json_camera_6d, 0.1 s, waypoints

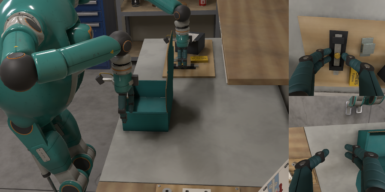R -58 54 1261, 5 87 49, 12 -49 86, 40, tips 0 -29 145, 12 28 146, -12 28 147. L 174 -148 1828, 6 87 49, 11 -49 86, 25, tips 0 20 146, 12 -22 147, -12 -22 147. Base. Camera 1602, -6 -87 -49
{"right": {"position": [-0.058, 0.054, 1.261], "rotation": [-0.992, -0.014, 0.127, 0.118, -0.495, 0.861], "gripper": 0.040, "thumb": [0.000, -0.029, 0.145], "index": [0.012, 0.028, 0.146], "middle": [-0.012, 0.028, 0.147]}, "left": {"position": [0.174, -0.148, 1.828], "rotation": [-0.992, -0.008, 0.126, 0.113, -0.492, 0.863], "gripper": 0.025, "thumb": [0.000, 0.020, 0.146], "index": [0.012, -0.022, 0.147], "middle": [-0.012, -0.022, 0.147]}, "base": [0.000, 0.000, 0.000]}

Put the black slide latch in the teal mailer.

{"right": {"position": [-0.058, 0.053, 1.261], "rotation": [-0.992, -0.014, 0.128, 0.118, -0.495, 0.861], "gripper": 0.040, "thumb": [0.000, -0.028, 0.145], "index": [0.012, 0.027, 0.146], "middle": [-0.012, 0.028, 0.147]}, "left": {"position": [0.168, -0.160, 1.821], "rotation": [-0.992, -0.008, 0.126, 0.113, -0.493, 0.863], "gripper": 0.010, "thumb": [0.000, -0.005, 0.134], "index": [0.012, -0.001, 0.140], "middle": [-0.012, -0.003, 0.140]}, "base": [-0.001, 0.000, 0.000]}
